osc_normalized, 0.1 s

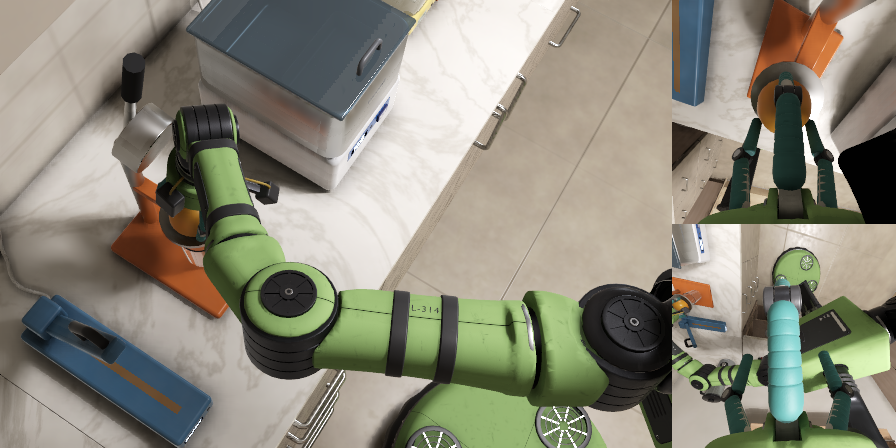R 287 21 661, 0 0 -100, 0 -100 0, 102. L 439 583 186, 5 16 -99, 99 11 7, 67. Camera -33 549 1184, 38 -15 -91, -22 -97 7

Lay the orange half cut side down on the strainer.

[0.000, 0.000, 0.000, 0.000, 0.000, 0.000, -1.00, 0.004, -0.003, -0.025, 0.000, 0.000, 0.000, -0.13]
